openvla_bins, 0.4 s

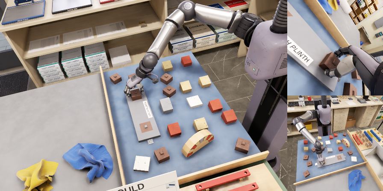R -43 -8 1152, 10 68 73, -96 25 -10, 46, tips 13 7 105, 20 66 105, 5 66 105, -8 35 47. Base. Camera 868, -10 -68 -73

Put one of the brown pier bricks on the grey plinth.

131 107 110 128 128 128 200 128 121 128 128 135 128 128 137 128 128 127 131 128 128 128
